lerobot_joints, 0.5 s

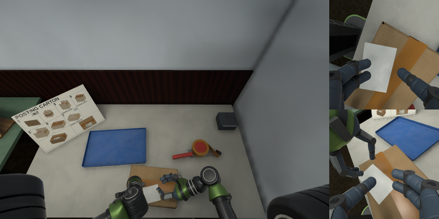R joints -12 -32 113 69 -98 23, 231 14 218, 24 76 -60, 87 -44 -21, 26, tips 0 -22 145, 12 21 147, -12 21 147. L joints -61 -38 126 -39 -82 -97, 209 126 169, -2 1 -100, 95 32 -2, 44, tips 0 31 145, 12 -30 146, -12 -29 147. Torso joints 783. Base. Head 0 55. Camera 102 1 1018, 57 0 -82, 0 -100 0
{"right_j1.pos": -11.7, "right_j2.pos": -32.3, "right_j3.pos": 113.4, "right_j4.pos": 69.2, "right_j5.pos": -98.2, "right_j6.pos": 23.0, "right_grip.pos": 20, "right_thumb_x.pos": 0.0, "right_thumb_y.pos": -22.0, "right_thumb_z.pos": 145.3, "right_index_x.pos": 11.5, "right_index_y.pos": 20.7, "right_index_z.pos": 146.7, "right_middle_x.pos": -11.5, "right_middle_y.pos": 20.7, "right_middle_z.pos": 146.6, "left_j1.pos": -61.1, "left_j2.pos": -38.2, "left_j3.pos": 125.6, "left_j4.pos": -38.9, "left_j5.pos": -82.3, "left_j6.pos": -97.2, "left_grip.pos": 35, "left_thumb_x.pos": 0.0, "left_thumb_y.pos": 30.9, "left_thumb_z.pos": 145.4, "left_index_x.pos": 11.5, "left_index_y.pos": -30.1, "left_index_z.pos": 146.4, "left_middle_x.pos": -11.5, "left_middle_y.pos": -29.3, "left_middle_z.pos": 146.6, "t1.pos": 783.3, "forward.pos": 0.0, "left.pos": 0.0, "turn_left.pos": 0.0, "pan.pos": 0.1, "tilt.pos": 55.0}

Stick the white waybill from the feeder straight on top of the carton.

{"right_j1.pos": 3.0, "right_j2.pos": -32.0, "right_j3.pos": 108.4, "right_j4.pos": 90.5, "right_j5.pos": -100.5, "right_j6.pos": 47.2, "right_grip.pos": 21, "right_thumb_x.pos": 0.0, "right_thumb_y.pos": -22.0, "right_thumb_z.pos": 145.2, "right_index_x.pos": 11.5, "right_index_y.pos": 20.9, "right_index_z.pos": 146.6, "right_middle_x.pos": -11.5, "right_middle_y.pos": 21.4, "right_middle_z.pos": 146.6, "left_j1.pos": -66.7, "left_j2.pos": -35.8, "left_j3.pos": 123.1, "left_j4.pos": -40.7, "left_j5.pos": -89.7, "left_j6.pos": -87.7, "left_grip.pos": 35, "left_thumb_x.pos": 0.0, "left_thumb_y.pos": 30.9, "left_thumb_z.pos": 145.6, "left_index_x.pos": 11.5, "left_index_y.pos": -30.1, "left_index_z.pos": 146.7, "left_middle_x.pos": -11.5, "left_middle_y.pos": -29.7, "left_middle_z.pos": 146.7, "t1.pos": 783.3, "forward.pos": 0.0, "left.pos": -0.1, "turn_left.pos": 0.0, "pan.pos": 0.1, "tilt.pos": 55.0}
